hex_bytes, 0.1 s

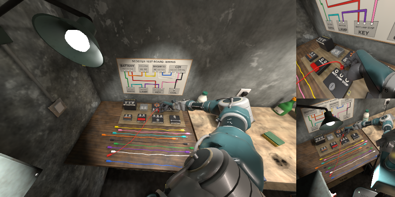R 95 637 560, -66 73 -19, -30 -2 95, 0, tips 15 37 124, 16 57 126, 7 45 63, -10 43 56, -22 42 51. Base. Camera 717, 0 66 75, 100 0 0

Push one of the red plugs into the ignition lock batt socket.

85080A86E81680B814FFF800800800800800800800800800800800800800800800800800800
